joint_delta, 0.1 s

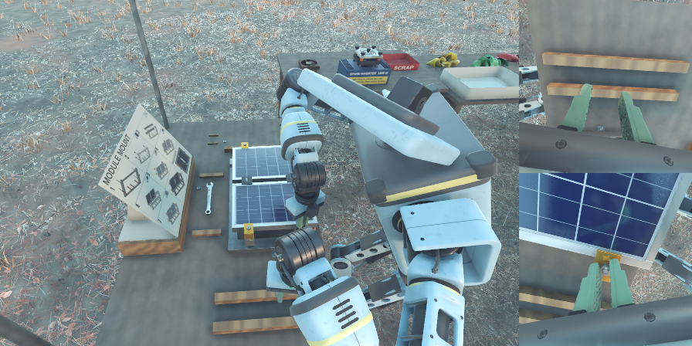R joints 141 0 -105 111 107 -69 158, 327 67 928, -1 0 -100, -79 -61 0, 12. L joints 98 73 -50 132 99 -108 -31, 364 331 989, 1 0 -100, 100 1 1, 34. Torso joints 385. Base. Camera 405 607 1643, 8 -72 -69, -99 -10 0

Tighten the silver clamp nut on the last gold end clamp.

R502498498495504496523495 L500499500499500500500500 B500500500
